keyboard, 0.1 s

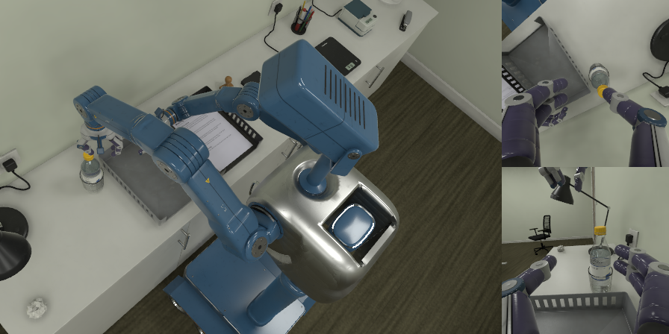R -113 1292 793, -68 0 -73, -73 2 68, 78, tips 0 -48 145, 12 47 146, -12 47 146. L -186 1171 673, 3 100 0, -98 3 -21, 46, tips 0 32 145, 12 -31 147, -12 -32 147. Camera 1501, 20 85 49, 97 -23 0

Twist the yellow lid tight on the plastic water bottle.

esc
